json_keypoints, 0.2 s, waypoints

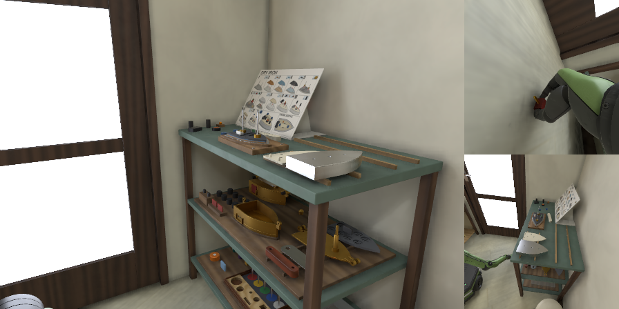R 362 -610 15, -8 -50 -86, 98 -18 2, 13, tips 14 28 124, 15 67 125, 7 44 67, -10 41 60. Base. Camera -504 -196 1050, 75 -61 -26, -63 -78 -1
{"arm": {"points": [371.2, -549.7, 117.9, 345.9, -607.0, 14.3, 378.0, -613.0, 14.9], "thumb": [14.3, 27.8, 124.3], "index": [15.0, 67.0, 125.2], "middle": [6.8, 43.9, 67.4], "ring": [-10.0, 41.3, 60.0]}, "base": [0.0, 0.0, 0.000]}

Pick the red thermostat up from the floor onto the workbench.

{"arm": {"points": [371.0, -549.5, 120.5, 352.0, -608.2, 17.1, 371.8, -611.9, 17.6], "thumb": [15.4, 33.1, 123.3], "index": [16.3, 61.9, 124.4], "middle": [6.7, 43.9, 67.2], "ring": [-10.0, 41.4, 59.9]}}
